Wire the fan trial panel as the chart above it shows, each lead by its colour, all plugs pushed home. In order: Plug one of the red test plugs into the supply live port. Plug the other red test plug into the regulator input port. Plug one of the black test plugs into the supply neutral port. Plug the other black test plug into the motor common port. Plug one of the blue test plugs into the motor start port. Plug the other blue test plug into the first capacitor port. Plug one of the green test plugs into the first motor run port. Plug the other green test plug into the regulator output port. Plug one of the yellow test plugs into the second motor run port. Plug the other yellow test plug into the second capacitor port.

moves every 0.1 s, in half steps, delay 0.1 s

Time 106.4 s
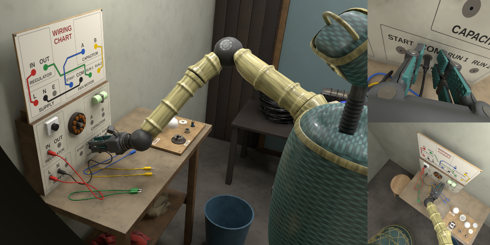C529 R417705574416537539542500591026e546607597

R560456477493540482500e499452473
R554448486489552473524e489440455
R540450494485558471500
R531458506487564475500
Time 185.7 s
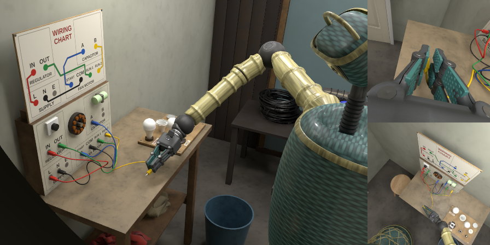C529 R475706548444538426421500561011e600618631

R461448564500558502500
R458454567500560500500
R454456566500560500500e539600518
R452456566502560502500e518592512
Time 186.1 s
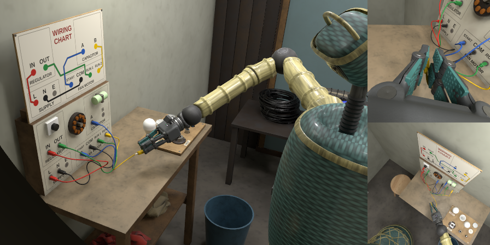C529 R466694563418538456453501588011e615629636

R450454568501560504500e493568505
R450456566501558504500e468546498
R445458562502560502500e442524493
R441466562502560502500e423510487
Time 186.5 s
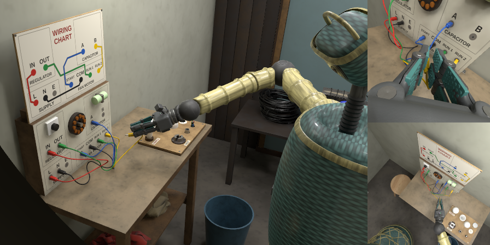C529 R456684578407537495495500600011e614642637

R438472557502554502500e412504481
R437480551500548500500e412500479
R444490536500536500500e423504479
R454498517502522500500
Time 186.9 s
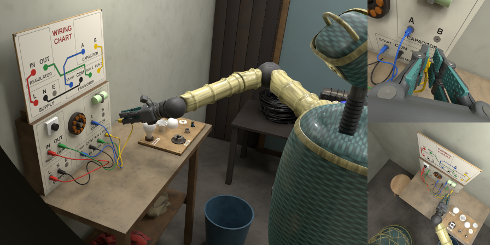C529 R444678591413537532535501594011e597643633

R473502505502510500500
hold
hold
hold
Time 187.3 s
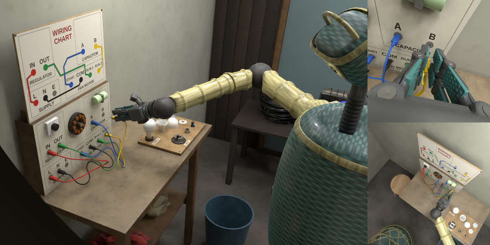C529 R437678594417537541544500590011e589644630

R485498505502504502500
R473496511502508502500
R469498514500508500500
R471498515
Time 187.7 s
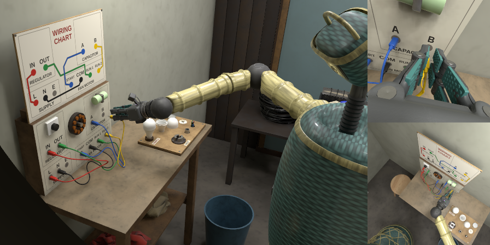C529 R434678595417536543547500588011e586644629

R478500510
R485502505
R489502504
R491500504
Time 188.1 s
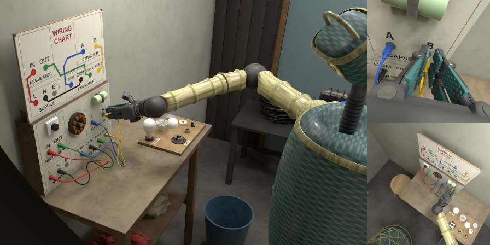C529 R429678597418537545548500588011e582644628

hold
R491500504
hold
hold
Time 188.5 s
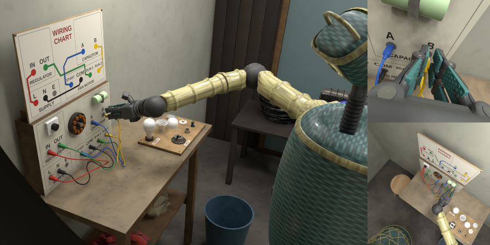C529 R429678597419537545548500588011e582643628

R500500502
R506502499
R508504500
R506504499
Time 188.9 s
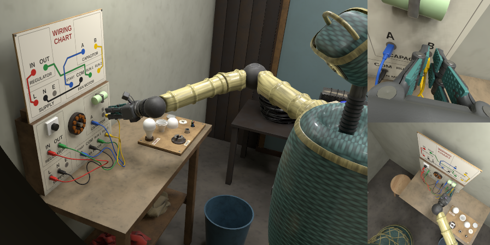C529 R430679597418537545548500588011e582644628

R498502500
R489500502
R489500504
R491498504
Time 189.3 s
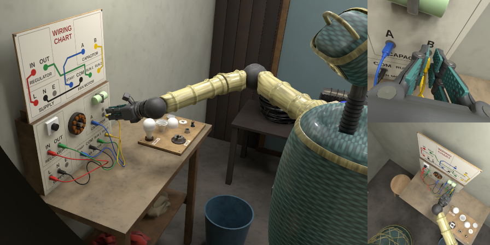C529 R429679597418537545548500588011e582644628

hold
hold
R498500500
R505498497
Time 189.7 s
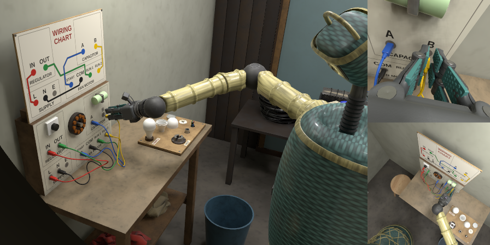C529 R429679597419537545548500588011e582644628

R507494495
R506488499
R498490502
R491496504
